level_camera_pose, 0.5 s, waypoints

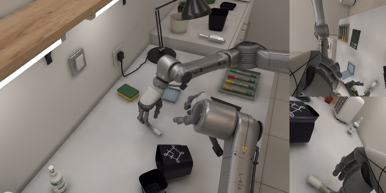R 6 797 744, 0 100 0, -77 0 -64, 33, tips 15 26 134, 26 76 136, 7 75 136, -11 43 71. L 104 581 556, -55 70 45, -66 -4 -75, 45, tips 14 -21 134, 26 -81 135, 7 -81 135, -11 -43 72. Camera 1608, -2 67 74, 100 3 0
R502699436500600500423500436033t500500500i500500500m500500500r500500500 L526645389445570545434496425045t500500500i500500500m500500500r500500500

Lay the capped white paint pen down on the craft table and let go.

R501711436500600500423500436030t500502500i500498500m500498500 Lt500500501
